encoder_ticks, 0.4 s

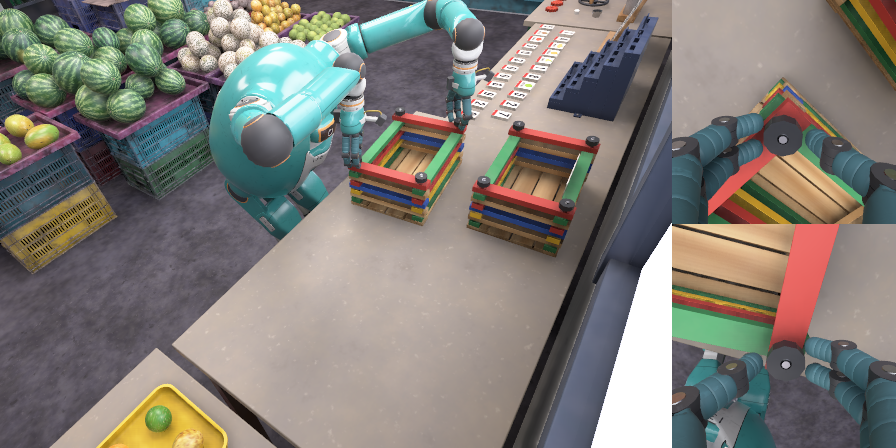R joints 135 77 -75 138 -61 88 -11, 328 -147 954, 0 -1 -100, 20 -98 1, 32, tips 0 -25 146, 12 24 146, -12 24 147. L joints 128 57 -76 93 -75 97 12, 527 106 953, 0 1 -100, 59 -80 -1, 33, tips 0 26 145, 12 -24 146, -12 -24 146. Torso joints 355. Base. Camera 745 -940 1585, -39 61 -69, 89 45 -10
3588,2922,1198,3613,1351,3054,1923,32,0,-25,146,12,24,146,-12,24,147,3500,2697,1187,3105,1200,3149,2182,33,0,26,145,12,-24,146,-12,-24,146,355,0,0,2048

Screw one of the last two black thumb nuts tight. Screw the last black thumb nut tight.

3523,2914,1277,3615,1345,3089,1338,33,0,-25,146,12,23,146,-12,24,147,3542,2706,1123,3100,1233,3113,2764,33,0,25,145,12,-23,146,-12,-24,146,355,0,0,2048
